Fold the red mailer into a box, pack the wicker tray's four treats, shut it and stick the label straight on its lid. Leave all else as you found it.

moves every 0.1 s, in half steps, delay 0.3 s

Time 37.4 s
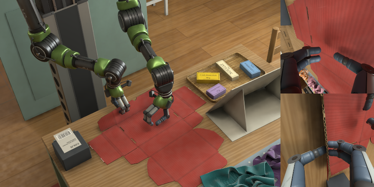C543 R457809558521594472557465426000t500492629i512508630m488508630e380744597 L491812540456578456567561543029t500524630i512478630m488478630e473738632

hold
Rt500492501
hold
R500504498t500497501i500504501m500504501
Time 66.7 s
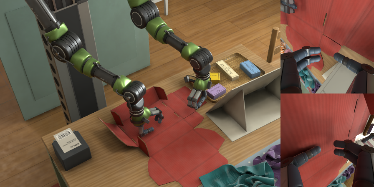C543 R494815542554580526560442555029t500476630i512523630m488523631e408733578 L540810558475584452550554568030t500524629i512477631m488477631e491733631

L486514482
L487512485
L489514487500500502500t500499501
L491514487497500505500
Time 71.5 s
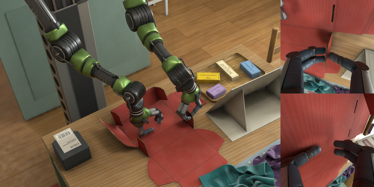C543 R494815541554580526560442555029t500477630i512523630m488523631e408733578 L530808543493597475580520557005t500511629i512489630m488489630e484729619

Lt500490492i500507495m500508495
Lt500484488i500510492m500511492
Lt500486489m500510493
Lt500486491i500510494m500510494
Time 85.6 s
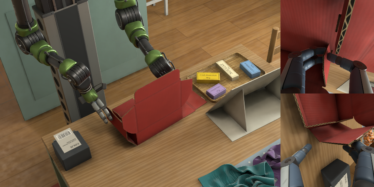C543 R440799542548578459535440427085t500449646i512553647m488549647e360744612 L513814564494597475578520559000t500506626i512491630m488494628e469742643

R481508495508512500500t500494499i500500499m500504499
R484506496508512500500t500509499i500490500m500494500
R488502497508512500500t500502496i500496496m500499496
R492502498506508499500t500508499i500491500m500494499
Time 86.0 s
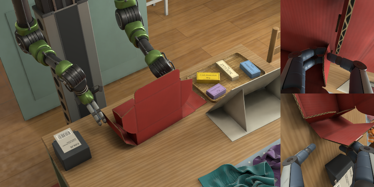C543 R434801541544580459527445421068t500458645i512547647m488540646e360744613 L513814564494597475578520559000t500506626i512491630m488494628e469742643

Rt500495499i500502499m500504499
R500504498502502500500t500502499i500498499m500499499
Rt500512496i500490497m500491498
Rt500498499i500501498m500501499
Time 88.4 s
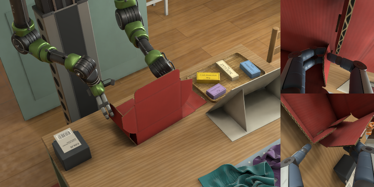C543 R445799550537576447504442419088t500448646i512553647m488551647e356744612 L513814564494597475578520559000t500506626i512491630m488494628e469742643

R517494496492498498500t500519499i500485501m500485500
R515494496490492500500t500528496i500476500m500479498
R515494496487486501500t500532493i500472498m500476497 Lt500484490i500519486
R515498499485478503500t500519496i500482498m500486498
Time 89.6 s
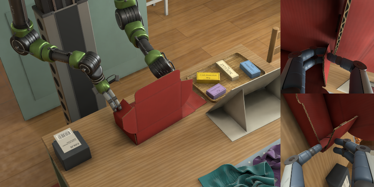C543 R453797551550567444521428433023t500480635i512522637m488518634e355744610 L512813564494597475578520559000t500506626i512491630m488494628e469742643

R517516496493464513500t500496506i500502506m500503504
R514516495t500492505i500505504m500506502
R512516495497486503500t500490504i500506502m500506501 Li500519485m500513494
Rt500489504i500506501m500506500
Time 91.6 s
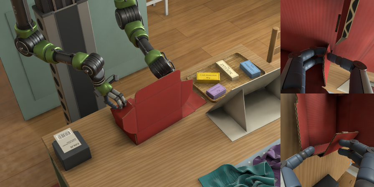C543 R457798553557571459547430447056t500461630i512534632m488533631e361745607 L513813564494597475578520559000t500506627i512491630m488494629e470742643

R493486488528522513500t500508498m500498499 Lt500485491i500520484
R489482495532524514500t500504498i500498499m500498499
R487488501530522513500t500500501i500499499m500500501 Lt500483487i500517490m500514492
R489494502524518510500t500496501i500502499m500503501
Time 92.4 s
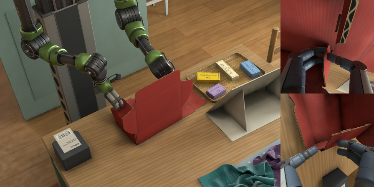C543 R454795552543584468542450425044t500469630i512530631m488530631e368745603 L513814564494597475578520559000t500506626i512491630m488494629e469742643

R493498504506504501500
R493498502506504501500t500495506i500504506m500505506
R493500502506504501500t500497504m500503504
R491500502506504501500t500495506i500504506m500504506
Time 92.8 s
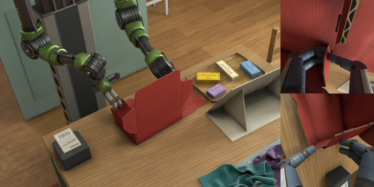C543 R452794553540587471541455421055t500464634i512536635m488536635e369745603 L513814564494597475578520559000t500506626i512491630m488494629e469742643

R493500502506504501500
R494500501506504501500t500495505i500504505m500504505
R496502501504506501500
R496504501500506498500t500496502i500504502m500505502
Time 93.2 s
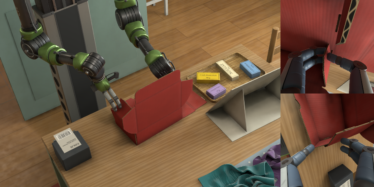C543 R450793554538588473539458418068t500457642i512542643m488542643e368745603 L513814564494597475578520559000t500506626i512491630m488494629e469742643

R496506501497506497500i500503501
R494506501495504497500t500495500i500505500m500505500
R494508501495504497500
R496510501493504496500t500495500i500505500m500505500
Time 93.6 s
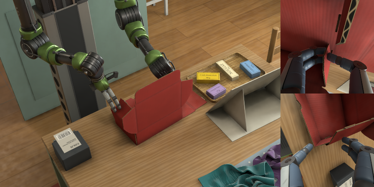C543 R449793554538589473536459416077t500452645i512546646m488546647e368745604 L513814564494597475578520559000t500506626i512491630m488494629e469742643

R498512500493504494500i500504500
R498512500493504494500t500495500i500505500m500505500
R496514499493504494500i500504500
R499516498491506494500t500494500i500506500m500505500
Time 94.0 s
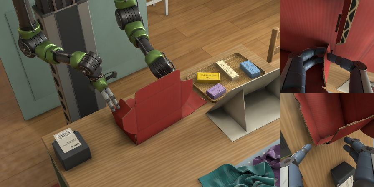C543 R448793555539587469533455417087t500448645i512551647m488551647e365745606 L513814564494597475578520559000t500506626i512491630m488494629e469742643

R497520497487510493500t500496500i500504500m500504500
R497524495484516490500t500496500i500504500m500504500
R499526494479522487500
R502526490477524484500t500502500i500498500m500499500
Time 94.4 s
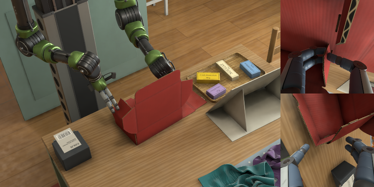C543 R447795555541584464529450418097t500442646i512557647m488556647e361745608 L513814564494597475578520559000t500506626i512491630m488494629e469742643

R505520487477524484500t500509501i500493501m500494501
R507514487481520487500t500502500i500498500m500499500
R506508491488512491500
Rm500502499
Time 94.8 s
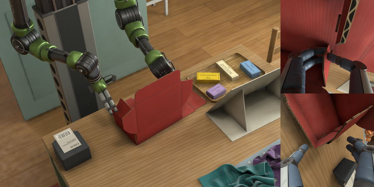C543 R447799554542575449515439422100t500441646i512558647m488558647e355744611 L513814564494597475578520559000t500506626i512491630m488494629e469742643

hold
Lt500483488i500518488
hold
Rt500502500i500498500m500497500
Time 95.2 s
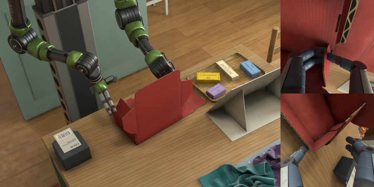C543 R448799552542569441506433426097t500443646i512556647m488557647e352743612 L513814564494597475578520559000t500506626i512491630m488494629e469742643

R503504497t500505500i500496500m500495500
R505502495t500501500i500499500m500498500
R508500494t500504500i500497500m500496500
R508498492t500515500i500488500m500488500
R510498494498498501500t500526498i500480500m500480500
R510498494496494501500t500532496i500476499m500476499
R509498496494492501500t500496500i500502500m500502500
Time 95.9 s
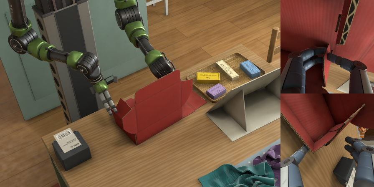C543 R449799552542569441506433426090t500446646i512553647m488553646e353743612 L513814564494597475578520559000t500506626i512491630m488494629e469742643

R509498496492490500500i500507500m500507500
R511500497491488502500t500480501
R511502497491486502500t500495497i500501496m500501496
R514504495491482504500t500505500i500498500m500498500
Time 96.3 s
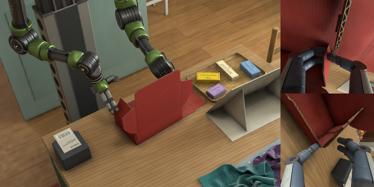C543 R450798552543568441508431428055t500465645i512537647m488537647e353744611 L513814564494597475578520559000t500506626i512491630m488494629e469742643

R514506495489476503500t500517499i500490500m500491500
R516508494489474503500t500513500i500493501m500493501
R516508494488472505500t500505499i500498499m500498499
R516510494490468508500t500498499i500500499m500502499
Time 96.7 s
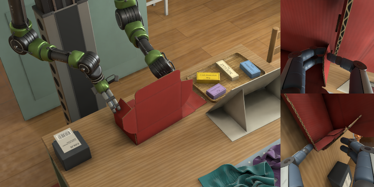C543 R452797552548565441516428433069t500455644i512541645m488541645e353744611 L513814564494597475578520559000t500506626i512491630m488494629e469742643

R518512494491464510500
R520516495493462513500
R522516495495462513500i500499499
R517514496495470511500
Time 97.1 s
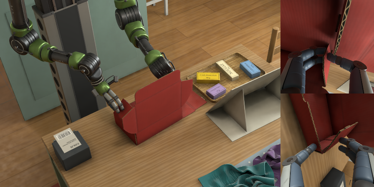C543 R454798551556563446529424442058t500463644i512538645m488537645e354744611 L512814564494597475578520559000t500506626i512491630m488494629e469742643

Rt500501500
hold
Rm500499500
hold
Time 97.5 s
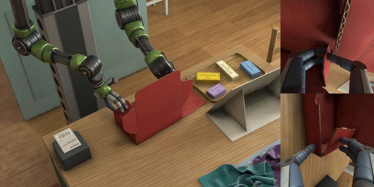C543 R456799551561565455545425452061t500461643i512540645m488538645e358744609 L512814564494597475578520559000t500506626i512491630m488494629e469742643

hold
R504512493500488508500
R502516490500478516500
R503524488501468523500
R506532491504468528500
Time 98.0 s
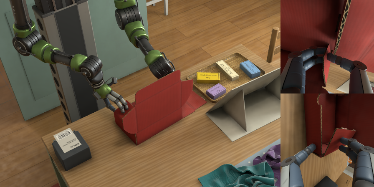C543 R456800551561566456546425453061t500461643i512540644m488538645e358744609 L512814564494597475578520559000t500506626i512491630m488494629e470742643

R508536492509476531500
R510536494514486536500i500495500m500500499
R505534497516492535500i500497500m500497499
R498528500513494530500i500499500m500496500
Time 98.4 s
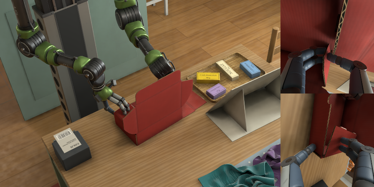C543 R457803551559574467563432461061t500462643i512541644m488539645e363745606 L513813564494597475578520559000t500506626i512491630m488494629e470742643

R499516496508492525500i500501500m500497501
R502504490505490520500t500499501i500502501m500498502
R498500489502486517500t500498502i500504502m500499502
R490500489501484515500i500503502m500499502
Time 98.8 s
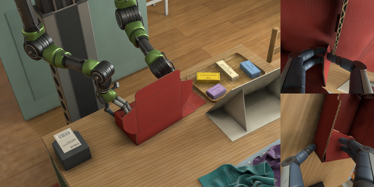C543 R457806551548584475574446461061t500462643i512537644m488543644e372745601 L513813564494597475578520559000t500506626i512491630m488494629e470742643

R486502488497478520500
R487502485496472524500t500501500i500499500m500496500
R496502481494468525500m500494500
R501502480494470523500t500499496i500500496m500499501
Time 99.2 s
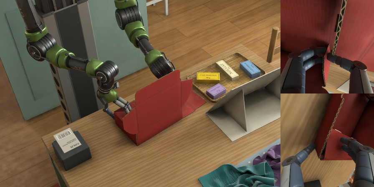C543 R456806550541589480583455468067t500459645i512541646m488546646e376745598 L513813564494597475578520559000t500506626i512491630m488494629e469742643

R507506479494476517500t500501500i500498500m500495501
R509508482495482511500
R509512482494484509500t500503499i500498500m500493500
R504514483494486507500
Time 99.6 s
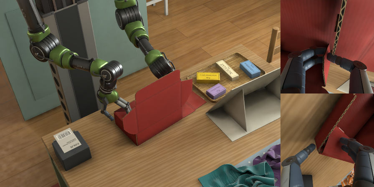C543 R455805548532593483592465485066t500460643i512540645m488546646e380744596 L513813564494597475578520559000t500506626i512491630m488494629e469742643

R499516485494486507500
R495516486496486507500
R497516489496486507500
R500514490496486507500
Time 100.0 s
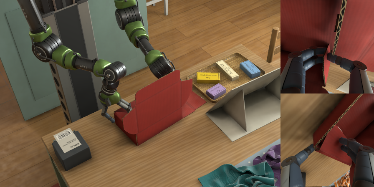C543 R456806546530594482595468495061t500462643i512538645m488543646e382744595 L513813564494597475578520559000t500506626i512491630m488494629e469742643

R508514494495486505500
R513512497495486505500m500497501
R510512500492478506500
R504512501490470506500i500499499m500497500
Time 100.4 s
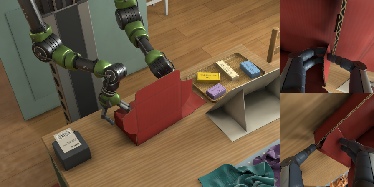C543 R456807544529594482596472505060t500463642i512538644m488542646e383744595 L513813564494597475578520559000t500506626i512491630m488494629e469742643

R502510500488462505500
R507506498486458505500
R516502494486454505500t500500499
R519500488486454505500 Lt500484489i500518487m500513493
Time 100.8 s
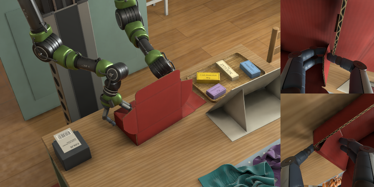C543 R457808544529594482595475520060t500463642i512537644m488542646e383744595 L513813564494597475578520559000t500506626i512491630m488494629e469742643

R517500481487454503500
R512502478487458503500t500501499i500500499
R505506481489468503500
R499510487491480504500i500499499m500499499
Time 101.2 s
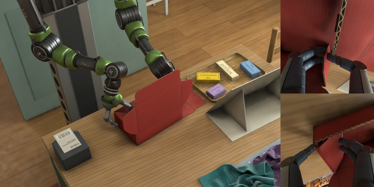C543 R459808544531593482588479543059t500463642i512537643m488540646e381744597 L513813564494597475578520559000t500506626i512491630m488494629e469742643

R494516490493492504500i500497499
R490520491
R491516494500500500500
R493510494505498495500
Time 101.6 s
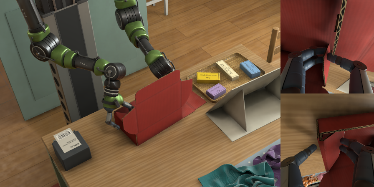C543 R460808541533593483577484562058t500464641i512540643m488539646e380744597 L513813564494597475578520559000t500506626i512491630m488494629e469742643

R495506495509496490500
R495506495509494488500
R495506495510494486500
R496506493510494486500
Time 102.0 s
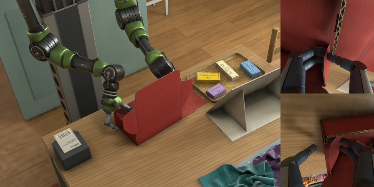C543 R459809541534593483576483562058t500464641i512540642m488538645e379745598 L513813564494597475578520559000t500506626i512491630m488494629e469742643

R499508496510494486500
R501508496510492486500
R503508497510492486500
R501506496510494486500
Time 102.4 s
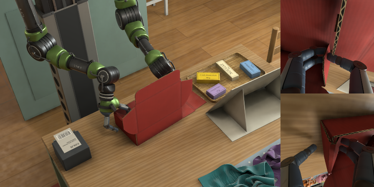C543 R458810540541590490573474564059t500464641i512541642m488538645e376745599 L513813564494597475578520559000t500506626i512491630m488494629e469742643

R501504496510494486500t500501499i500495499m500499499
R500502498512494486500t500502499i500494499m500498499
R500502498512494486500t500502499
R501500496510494486500t500503499i500493499m500498500
